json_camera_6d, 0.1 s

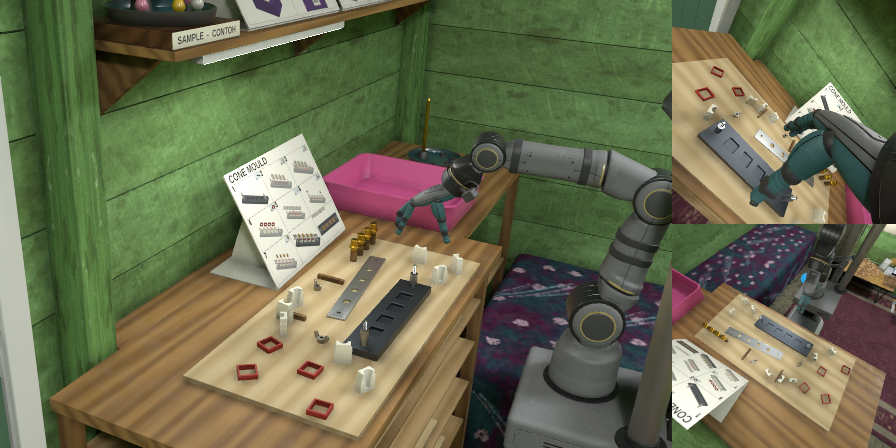R 175 20 1498, -5 92 39, -92 -19 33, 81, tips 13 -10 103, 18 89 104, 3 90 105. Base. Camera 854, 5 -92 -39
{"arm": {"position": [0.175, 0.020, 1.498], "rotation": [-0.380, 0.343, -0.859, -0.923, -0.195, 0.331], "gripper": 0.081, "thumb": [0.013, -0.010, 0.103], "index": [0.018, 0.089, 0.104], "middle": [0.003, 0.090, 0.105]}, "base": [0.000, 0.000, 0.000]}

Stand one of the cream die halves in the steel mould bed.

{"arm": {"position": [0.175, 0.020, 1.498], "rotation": [-0.380, 0.342, -0.859, -0.923, -0.195, 0.331], "gripper": 0.081, "thumb": [0.013, -0.010, 0.103], "index": [0.018, 0.089, 0.104], "middle": [0.003, 0.090, 0.105]}, "base": [0.008, 0.041, -0.032]}
